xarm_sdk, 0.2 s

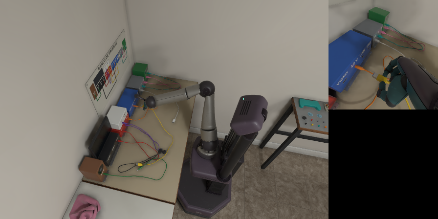R 555 -201 83, 37 6 -93, 0 -100 -7, 4, tips 18 33 106, 18 59 108, 7 45 64, -10 42 57, -22 42 52. Base. Camera 191 681 1220, 15 -61 -78, -97 -23 0
arm.set_servo_cartesian([554.7, -200.9, 83.0, -176.0, -21.6, -1.4])
arm.set_gripper_position(35)
arm.move_thumb(17.7, 33.0, 106.2)
arm.move_index(18.4, 59.0, 108.0)
arm.move_middle(6.8, 44.9, 64.0)
arm.move_ring(-10.1, 42.4, 56.9)
arm.move_little(-21.8, 41.7, 51.8)
base.move(0.0, 0.0, 0.0)

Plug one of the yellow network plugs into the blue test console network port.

arm.set_servo_cartesian([576.0, -258.8, 50.9, -176.2, -21.9, -1.3])
arm.set_gripper_position(3)
arm.move_thumb(18.2, 38.5, 103.2)
arm.move_index(19.4, 51.5, 104.1)
arm.move_middle(6.7, 44.9, 63.8)
arm.move_ring(-10.2, 42.9, 56.3)
arm.move_little(-21.4, 41.8, 51.6)
base.move(0.2, 0.0, 0.0)
